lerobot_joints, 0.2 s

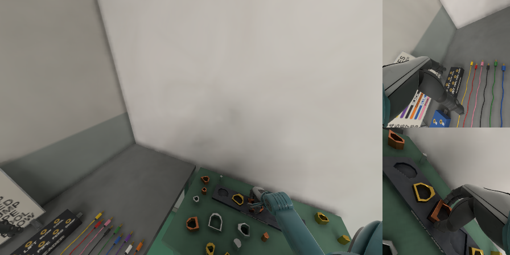R joints -19 13 27 111 8 -62 20, 303 -478 38, 0 -1 -100, 80 -61 0, 52, tips 15 12 124, 24 80 125, 7 80 125. L joints 110 82 -122 129 51 -55 61, 409 341 257, 0 0 -100, -100 0 0, 96, tips 15 12 123, 21 -106 124, 4 -106 125. Torso joints 468. Base. Head -25 30. Camera 108 -38 690, 79 -36 -50, -42 -91 0
{"right_j1.pos": -19.1, "right_j2.pos": 13.0, "right_j3.pos": 27.1, "right_j4.pos": 111.0, "right_j5.pos": 8.2, "right_j6.pos": -61.6, "right_j7.pos": 20.0, "right_grip.pos": 55, "right_thumb_x.pos": 15.1, "right_thumb_y.pos": 12.3, "right_thumb_z.pos": 124.3, "right_index_x.pos": 23.9, "right_index_y.pos": 79.6, "right_index_z.pos": 125.2, "right_middle_x.pos": 7.0, "right_middle_y.pos": 79.7, "right_middle_z.pos": 125.3, "left_j1.pos": 110.4, "left_j2.pos": 82.2, "left_j3.pos": -122.0, "left_j4.pos": 129.4, "left_j5.pos": 50.6, "left_j6.pos": -55.4, "left_j7.pos": 60.6, "left_grip.pos": 100, "left_thumb_x.pos": 15.2, "left_thumb_y.pos": 12.0, "left_thumb_z.pos": 123.1, "left_index_x.pos": 21.2, "left_index_y.pos": -105.7, "left_index_z.pos": 124.2, "left_middle_x.pos": 4.1, "left_middle_y.pos": -106.2, "left_middle_z.pos": 125.3, "t1.pos": 467.6, "forward.pos": 0.0, "left.pos": 0.0, "turn_left.pos": 0.0, "pan.pos": -24.9, "tilt.pos": 30.0}

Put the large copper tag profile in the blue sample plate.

{"right_j1.pos": -19.4, "right_j2.pos": 13.7, "right_j3.pos": 26.4, "right_j4.pos": 110.7, "right_j5.pos": 8.4, "right_j6.pos": -61.0, "right_j7.pos": 20.5, "right_grip.pos": 39, "right_thumb_x.pos": 16.2, "right_thumb_y.pos": 34.8, "right_thumb_z.pos": 120.5, "right_index_x.pos": 22.9, "right_index_y.pos": 69.1, "right_index_z.pos": 123.7, "right_middle_x.pos": 6.6, "right_middle_y.pos": 68.5, "right_middle_z.pos": 122.8, "left_j1.pos": 110.3, "left_j2.pos": 82.3, "left_j3.pos": -122.0, "left_j4.pos": 129.4, "left_j5.pos": 50.6, "left_j6.pos": -55.3, "left_j7.pos": 60.6, "left_grip.pos": 100, "left_thumb_x.pos": 15.2, "left_thumb_y.pos": 12.0, "left_thumb_z.pos": 123.1, "left_index_x.pos": 21.2, "left_index_y.pos": -105.7, "left_index_z.pos": 124.2, "left_middle_x.pos": 4.1, "left_middle_y.pos": -106.2, "left_middle_z.pos": 125.3, "t1.pos": 467.7, "forward.pos": -0.1, "left.pos": 0.1, "turn_left.pos": 0.0, "pan.pos": -24.8, "tilt.pos": 30.1}
